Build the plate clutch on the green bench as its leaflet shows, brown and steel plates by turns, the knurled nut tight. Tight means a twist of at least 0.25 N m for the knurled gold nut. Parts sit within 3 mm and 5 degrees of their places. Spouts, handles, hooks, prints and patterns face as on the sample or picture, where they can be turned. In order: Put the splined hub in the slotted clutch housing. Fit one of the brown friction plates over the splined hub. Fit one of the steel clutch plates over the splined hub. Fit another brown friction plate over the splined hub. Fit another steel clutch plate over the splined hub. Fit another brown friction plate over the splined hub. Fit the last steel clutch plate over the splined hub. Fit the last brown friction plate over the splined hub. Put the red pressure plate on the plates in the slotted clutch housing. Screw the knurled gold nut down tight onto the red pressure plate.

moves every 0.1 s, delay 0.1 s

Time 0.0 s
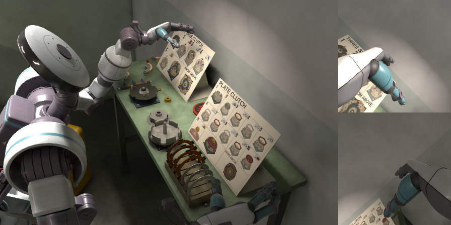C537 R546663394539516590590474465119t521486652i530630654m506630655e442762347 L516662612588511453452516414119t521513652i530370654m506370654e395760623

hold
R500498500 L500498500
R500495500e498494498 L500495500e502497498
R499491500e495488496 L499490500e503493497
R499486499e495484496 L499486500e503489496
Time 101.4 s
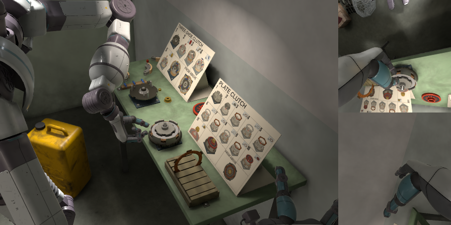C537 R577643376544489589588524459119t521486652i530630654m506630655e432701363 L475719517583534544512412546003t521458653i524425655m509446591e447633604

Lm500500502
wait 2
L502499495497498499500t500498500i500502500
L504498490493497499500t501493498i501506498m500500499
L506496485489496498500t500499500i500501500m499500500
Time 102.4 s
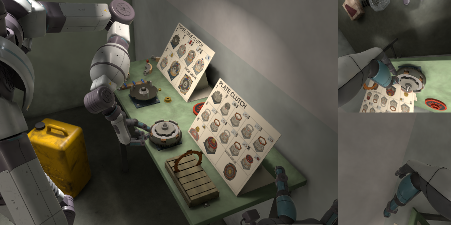C537 R577643376544489589588524459119t521486652i530630654m506630655e432701363 L478718507580541545502424565000t522451652i525433653m508446591e444639604

L510494477483493495500e494514500
L510495477483493495500t500502500e494517499
L510496477483494496500
L510495477483494495500
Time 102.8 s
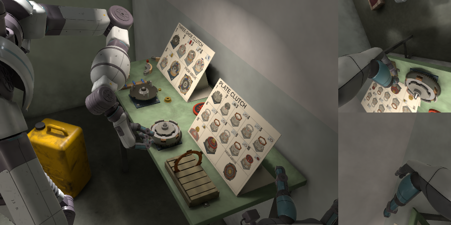C537 R578643376544489589588524459119t521486652i530630654m506630655e432701363 L482715497577547542490443582000t521456653i524427655m508446593e442646603

L510494477483493495500
L509495478482493495500
L509495478482494495500
L509495478483494495500e493522494
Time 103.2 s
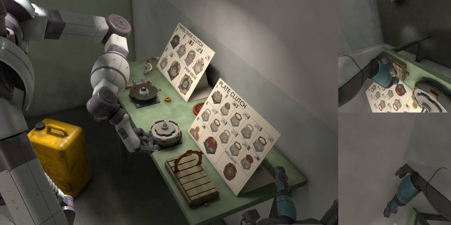C537 R578643376544489589588524459119t521486652i530630654m506630655e432701363 L486713487576553538478466591000t521456653i524427655m508446593e439656602

L510495477483493495500e495522491
L510495477483493495500
L509495477483493495500
L509496477483493495500
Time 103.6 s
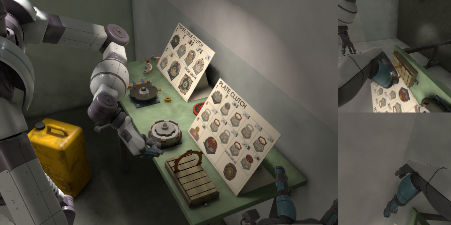C537 R578643376544489589588524459119t521486652i530630654m506630655e432701363 L491711478576557532467491594000t521456653i524427655m508446593e437666597

L509496477483494495500
L509495477483494495500e492525485
L510496480484494496500
L515502487488495496500
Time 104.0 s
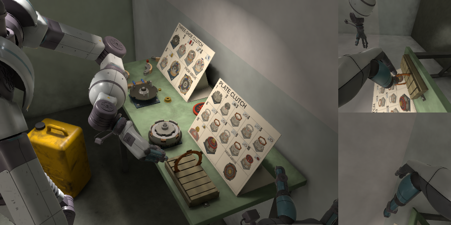C537 R577643376544489589588524459119t521486652i530630654m506630655e432701363 L494709468576560526458516589000t521456653i524427655m508446593e433677591

L519508496492497497500
L519510503
L517509507
L514509507e500496504
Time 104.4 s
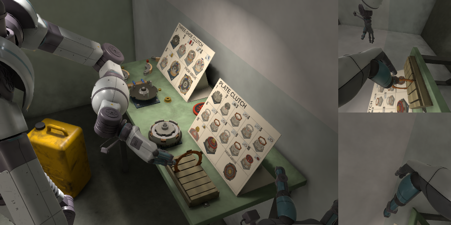C537 R578643376544489589588524459119t521486652i530630654m506630655e432701363 L502712466576560523454525585000t521456653i524427655m508446593e431680590

L511507505500500500500e501496503
L506504502e501498501
hold
hold
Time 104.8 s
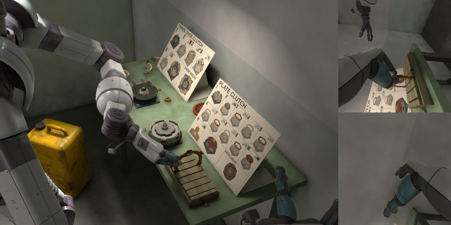C537 R578643376544489589588524459119t521486652i530630654m506630655e432701363 L506715468576560523454525585000t521456653i524427655m508446593e431679591

hold
hold
hold
Lt500499500i500503500
Lt500495500i500506500
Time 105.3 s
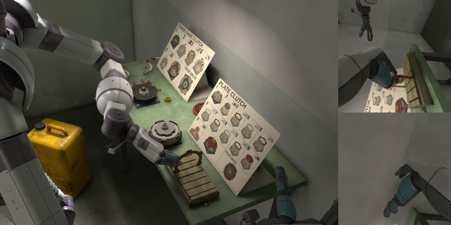C537 R578643376544489589588524459119t521486652i530630654m506630655e432701363 L506714468576560523455525585000t521456653i524428655m508446593e431679591

Li501507500
Lt500499500
L500500500t501493497i502509496m500500498
Lt502481492i503519491m500501496
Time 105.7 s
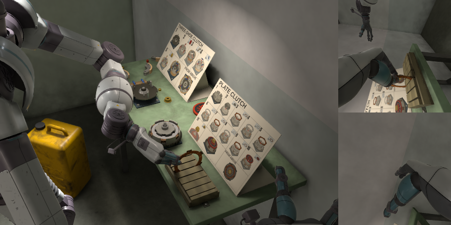C537 R577643376544489589588524459119t521486652i530630654m506630655e432701363 L506714468576560523455525585000t521454653i525434655m508446593e431679591

Lt504471487i505527486
Lm501500496
L500498500t504473489m501500496
L500490500m500500496
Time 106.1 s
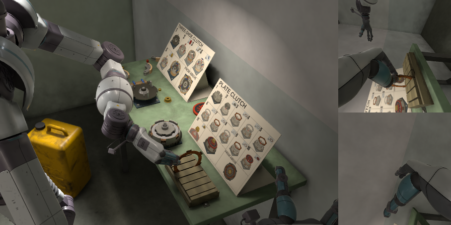C537 R578643376544489589588524459119t521486652i530630654m506630655e432701363 L506714468576560523455525585000t521451652i525435654m509446587e431679591

L500481500t504476490i505524488m500500496
L500473500t503483494i503518493m500500496e509488502
L500471501501500500500t502487496i502513495m500500496e511485503
L497475506505502501500m500500496e513479506
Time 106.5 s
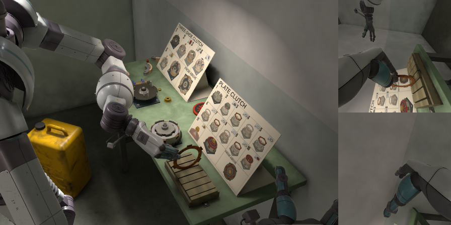C537 R577643376544489589588524459119t521486652i530630654m506630655e432701363 L506704468577560523455525586000t521451652i525434655m509446582e434674592

L494482512510503502500m500499497e513474509
L492490517515505503500
L491496519517506504500t503483494i503517493m500498499
L490502520518506505500t504480492i504521491
